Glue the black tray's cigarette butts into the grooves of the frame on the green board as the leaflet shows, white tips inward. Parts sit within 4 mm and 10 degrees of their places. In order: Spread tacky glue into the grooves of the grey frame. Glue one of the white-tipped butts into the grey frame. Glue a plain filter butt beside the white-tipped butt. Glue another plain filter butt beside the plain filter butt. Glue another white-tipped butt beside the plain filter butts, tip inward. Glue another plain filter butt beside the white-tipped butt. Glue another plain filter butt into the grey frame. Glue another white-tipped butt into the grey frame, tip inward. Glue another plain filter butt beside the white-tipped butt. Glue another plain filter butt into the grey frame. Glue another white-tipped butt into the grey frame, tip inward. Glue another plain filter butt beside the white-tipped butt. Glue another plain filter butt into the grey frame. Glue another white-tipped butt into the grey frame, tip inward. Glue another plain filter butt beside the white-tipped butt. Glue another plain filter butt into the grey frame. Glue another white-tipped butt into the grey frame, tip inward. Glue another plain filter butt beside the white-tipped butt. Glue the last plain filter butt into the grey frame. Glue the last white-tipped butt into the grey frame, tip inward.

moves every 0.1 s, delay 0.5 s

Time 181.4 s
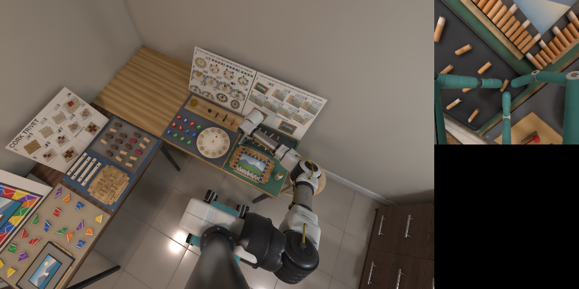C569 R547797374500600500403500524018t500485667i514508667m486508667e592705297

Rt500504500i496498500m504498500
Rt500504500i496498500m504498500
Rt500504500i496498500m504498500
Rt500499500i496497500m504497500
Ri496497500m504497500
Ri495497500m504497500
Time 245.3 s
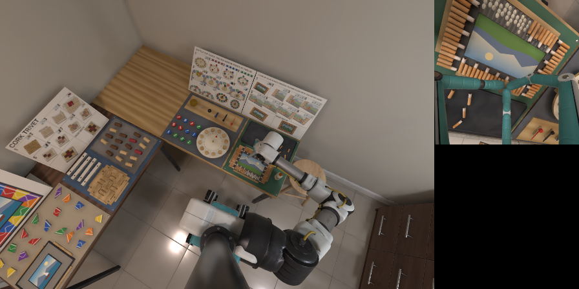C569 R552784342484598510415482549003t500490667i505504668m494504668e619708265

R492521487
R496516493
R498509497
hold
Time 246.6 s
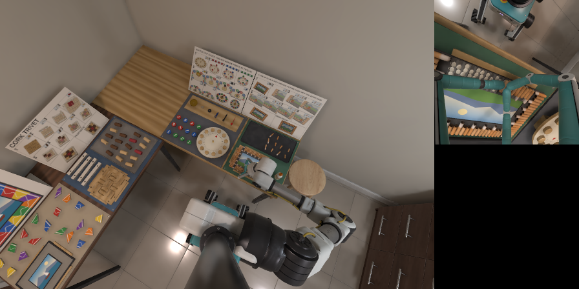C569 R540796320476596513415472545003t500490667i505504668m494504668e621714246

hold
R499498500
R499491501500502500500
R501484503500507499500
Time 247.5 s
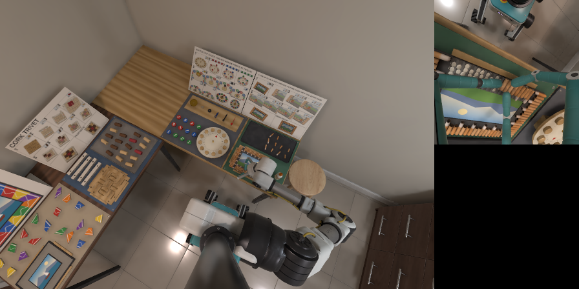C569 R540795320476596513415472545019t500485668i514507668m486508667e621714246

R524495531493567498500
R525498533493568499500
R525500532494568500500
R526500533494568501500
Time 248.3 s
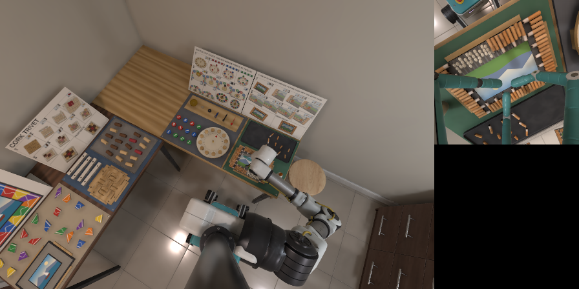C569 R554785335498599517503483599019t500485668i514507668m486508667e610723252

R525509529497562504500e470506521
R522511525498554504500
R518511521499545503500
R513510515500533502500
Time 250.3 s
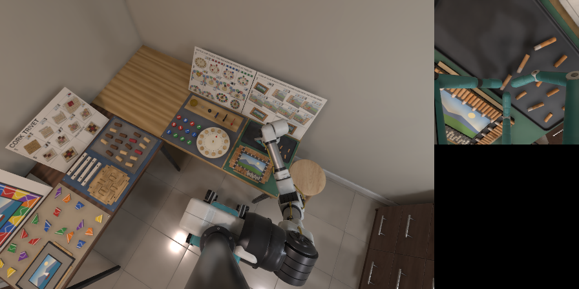C569 R577794359500600500596500473019t500485668i514507668m486508667e583732269

hold
Rt500503500i497499500m502499500
Rt500505500i495498500m504497500
Rt500505500
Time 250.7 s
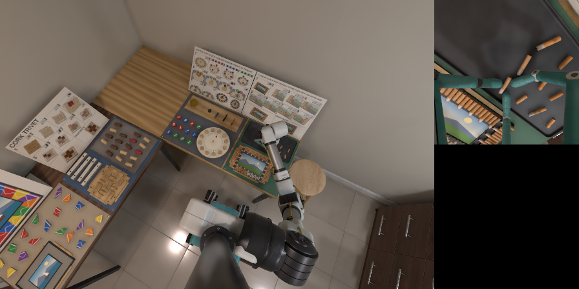C569 R577798359500600500596500473019t500485668i514507668m486508667e583733268

Rt500505500i496497500m504498500
Rt500501500i496497500m504498500
Ri495497500m500500499
Ri495496499m499500500
Ri495496499
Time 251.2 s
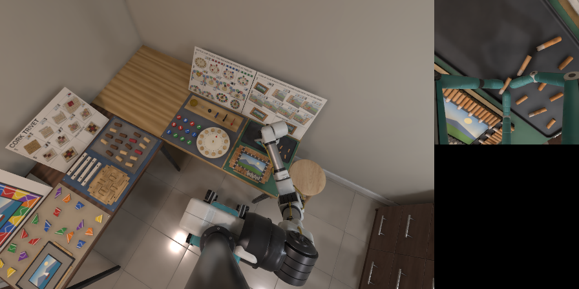C569 R577798359500600500596500473012t500488668i510506668m489506667e583733268

Rt500503498i497497497m504497499
Rt500505497i496496496m506496497
hold
R499495500
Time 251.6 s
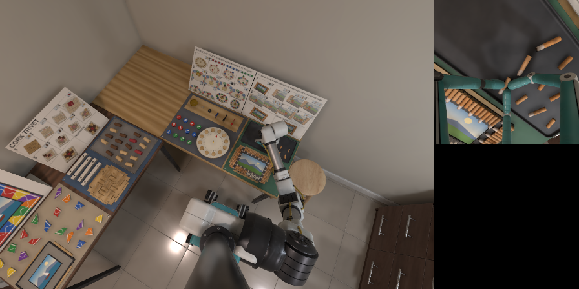C569 R577797359500600500596500473007t500489668i507505669m491506667e583733268

R499491500
R499488500
R499487499
R499487499
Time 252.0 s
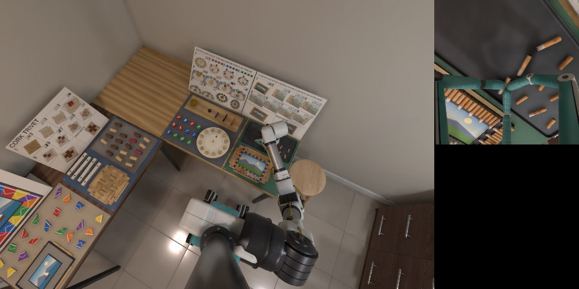C569 R577798359500600500596500473004t500490667i505504668m493505667e583733268

R499488499e506497502
R499491500
R499494500
hold
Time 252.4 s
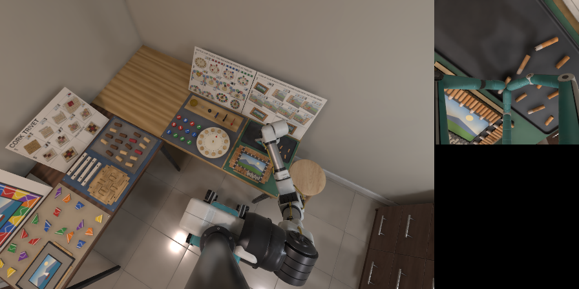C569 R577795359500600500596500473003t500490667i505504668m494504667e583732269

hold
hold
R496496496500494500500
R493492492500486499500
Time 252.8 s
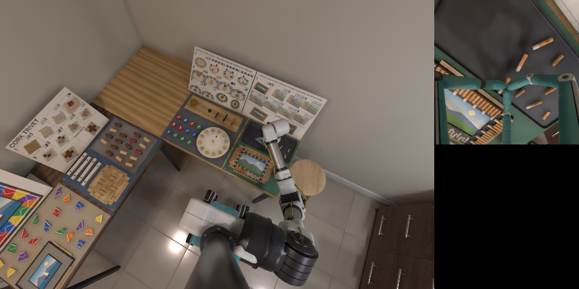C569 R577792359500600500596500473003t500490667i505504668m494504667e584732269

R487488485501471497500
R481485479501459496500
R477486474502447495500
R474487471502441494500e532492479
R473491468503437494500e536489477
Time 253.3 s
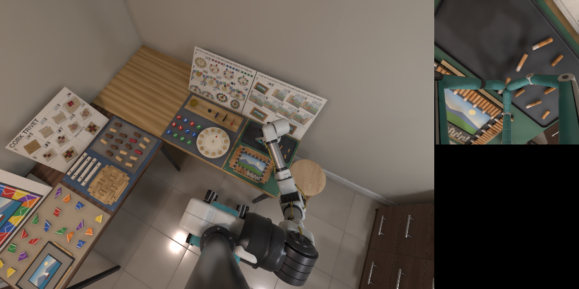C569 R577791359500600500597500475003t500490667i505504668m494504667e585732269

R472493467503435495500
R472496467503435496500
R472497467504435497500
R473498467505435498500
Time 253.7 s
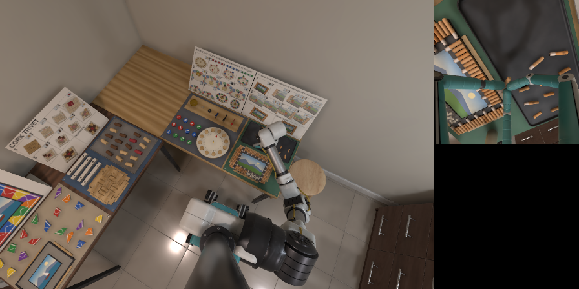C569 R573788355503600502600497507003t500490667i505504668m494504667e590731264

R474498467505435499500
R474499468506435500500e537475479
R475500469506435501500
R476503471505438502500
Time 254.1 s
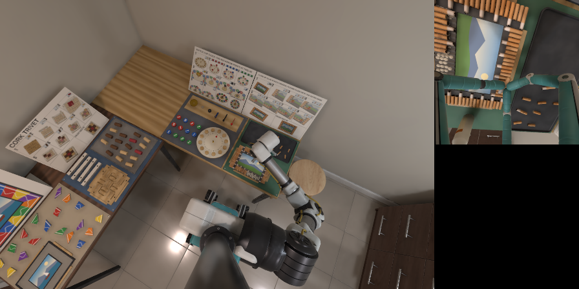C569 R564785344506599510563488577003t500490667i505504668m494504667e601728257

R478506473505443502500
R480511477504450502500
R483516480503457502500
R487520485502467502500
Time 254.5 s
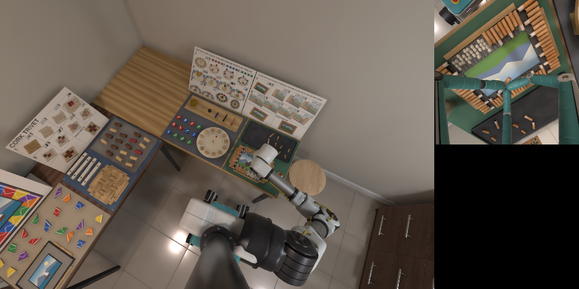C569 R555784334498598518494482598003t500490667i505504668m494504667e612722250

R491523489501476502500
R494520493501486502500
R496515497
R498508499500497501500
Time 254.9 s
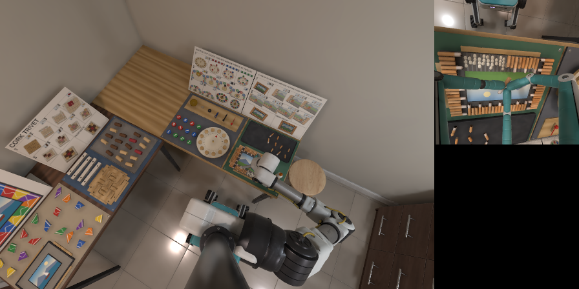C569 R546786325484597518435476572003t500490667i505504668m494504667e620715246

hold
hold
hold
hold
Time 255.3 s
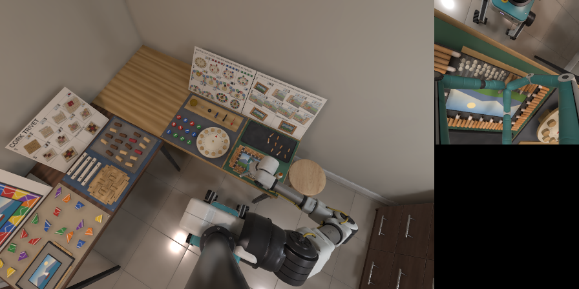C569 R543793321476596513416473547003t500490667i505504668m494505667e622713245

hold
hold
R499500500
hold
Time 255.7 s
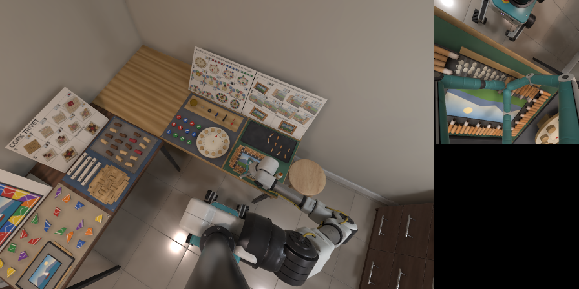C569 R542795321475596513415472545003t500490666i505504668m494505667e621714245

hold
Rt500502499i498498498m501499499
Rt500500501i500500501m500500501
Rt500499500i501500500m499500500
Rt500498500i502501500m498501500
Rt500497499i503502500m498502499
Rt500497500m497502500
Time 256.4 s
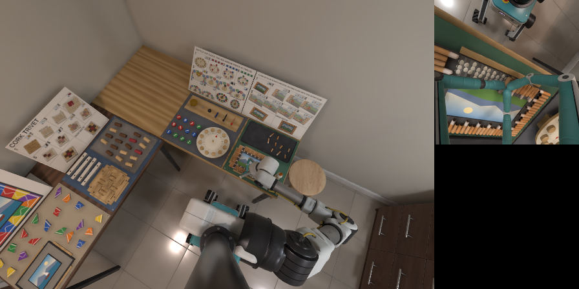C569 R542795321475596513415472545003t500490666i505504668m494505667e621714245

Rt500496500i509504500m495502500
Rt500498501i509504500
Ri508503500m497501501
Rt500500501i505501500
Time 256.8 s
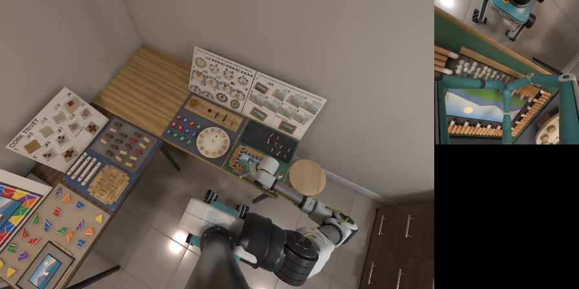C569 R543796321475596513415472545005t500489667i505505668m493505667e621714245

R499495500i502500500
R500488501500500499500i498499500
R507479507500501498500i496499500
R518471516499502496500i497499500
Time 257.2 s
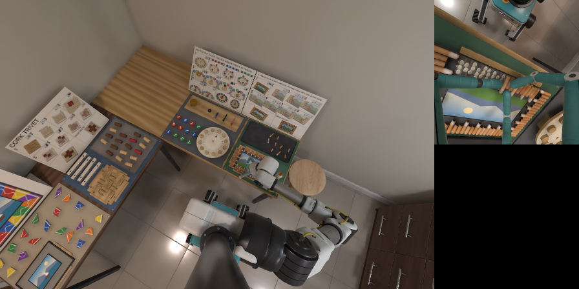C569 R542796321475596513415472545017t500485667i513508667m488507667e621714245

R532471528497503494500
R544478538496504492500
R552488546494504491500
R556496548494505490500
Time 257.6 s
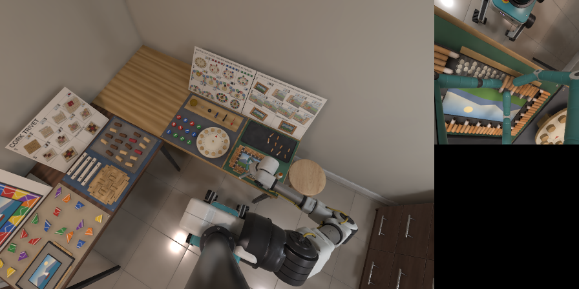C569 R542794321475596513415472545020t500485668i517509667m487508668e622713246

R557501549494505490500
R555505546494505490500e494487534
R549508541495505491500e492489532
R540511535496504492500
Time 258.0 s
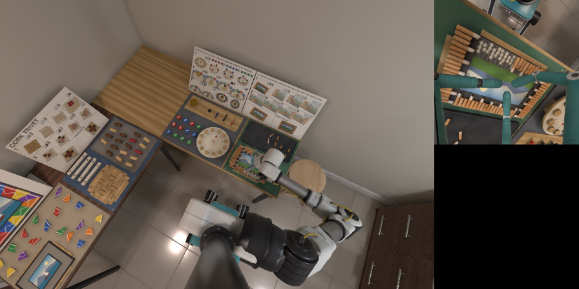C569 R550787327480597512415477548018t500485668i514508667m487508668e624709251

R530513526497503494500
R520512517
R511509510499501497500
hold
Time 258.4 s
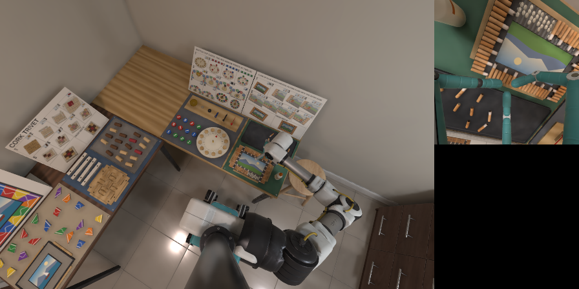C569 R571787344492600505416491554018t500485668i514508667m487508668e623704262

hold
hold
hold
R498502500
